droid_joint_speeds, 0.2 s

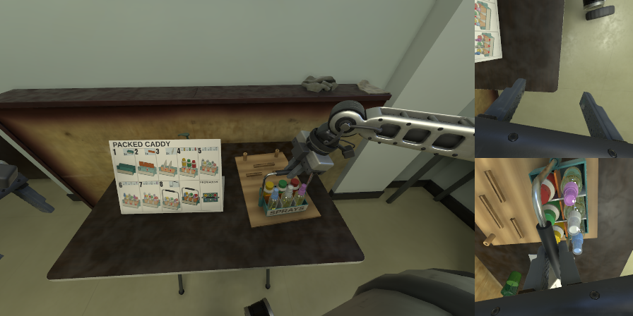R joints 72 83 -77 125 -93 67 -41, 384 -289 174, 25 25 -94, -96 17 -21, 14. L joints 97 71 -88 118 -83 97 -69, 370 300 241, 0 0 -100, -90 44 0, 75. Torso joints 395. Base. Head -19 41. Camera 120 -28 525, 71 -24 -66, -33 -95 0

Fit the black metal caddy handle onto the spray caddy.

[0.00, 0.00, 0.00, 0.00, 0.00, 0.00, 0.00, 1.00, 0.00, 0.00, 0.00, 0.00, 0.00, 0.00, 0.00, 0.31, 0.000, 0.000, 0.000, 0.00, 0.00, 0.00]
